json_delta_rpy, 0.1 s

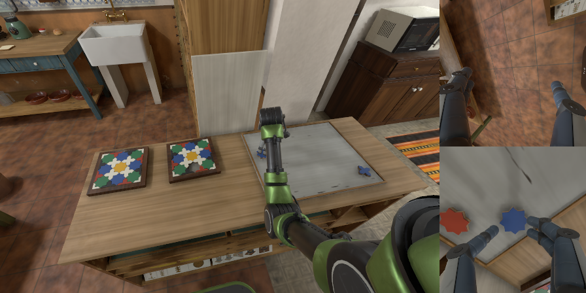R 639 -345 861, -1 1 -100, -80 60 2, 46, tips 0 -32 146, 12 31 146, -12 31 146. L 166 491 650, 13 42 -90, -27 -85 -44, 126, tips 0 75 145, 12 -74 147, -12 -74 146. Base. Head -12 47. Camera 111 -17 1499, 66 -14 -73, -21 -98 0

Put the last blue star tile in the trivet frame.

{"right": {"position": {"x": 1.1, "y": 0.8, "z": -8.9}}}
